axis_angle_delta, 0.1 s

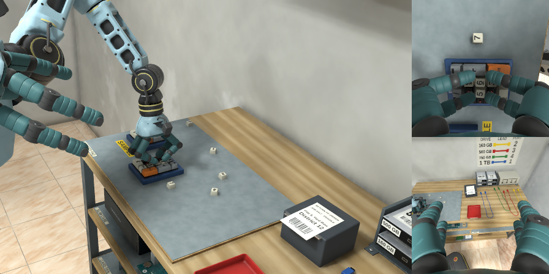R 430 -33 464, 48 74 -48, 84 -55 -1, 112, tips 19 -66 131, 19 66 131, -19 66 131, -19 -66 131. L 195 486 42, 19 -10 -98, -48 -88 0, 12, tips 19 14 109, 19 -14 109, -19 -15 109, -19 14 109. Base. Camera 805 -400 705, -41 78 -48, 87 49 5

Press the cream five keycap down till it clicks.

right position: 0.0 0.0 0.0
left position: 0.0 0.0 0.4; rotation: -0.48 -0.88 0.03 1.1; gripper: 1.2; thumb: 0.0 0.0 0.0; index: 0.0 0.0 0.0; middle: 0.0 0.0 0.0; ring: 0.0 0.0 0.0
base: 0.0 0.0 0.0
